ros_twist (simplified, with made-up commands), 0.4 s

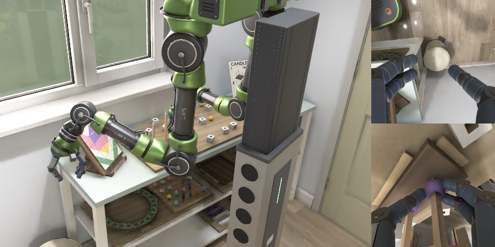R 464 -215 72, -21 26 -94, -84 -54 4, 20, tips 0 -18 144, 12 21 146, -12 18 146. L 386 451 250, 0 0 -100, 39 92 1, 43, tips 0 31 145, 12 -30 146, -12 -30 146. Base. Camera -581 1053 1075, 54 -68 -49, -78 -63 3

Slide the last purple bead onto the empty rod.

right_twist: {linear: {x: 0.001, y: 0.002, z: -0.014}, angular: {x: 0.00, y: 0.00, z: 0.00}}
right_gripper: {position: 0.005}
right_thumb: {thumb_x: 0.000, thumb_y: -0.008, thumb_z: 0.005}
right_index: {index_x: 0.000, index_y: 0.005, index_z: 0.002}
right_middle: {middle_x: 0.000, middle_y: 0.006, middle_z: 0.004}
left_twist: {linear: {x: 0.000, y: 0.000, z: 0.000}, angular: {x: 0.00, y: 0.00, z: 0.00}}
left_gripper: {position: 0.043}
left_thumb: {thumb_x: 0.000, thumb_y: 0.000, thumb_z: 0.000}
left_index: {index_x: 0.000, index_y: 0.000, index_z: 0.000}
left_middle: {middle_x: 0.000, middle_y: 0.000, middle_z: 0.000}
cmd_vel: {linear: {x: 0.000, y: 0.000}, angular: {z: 0.000}}
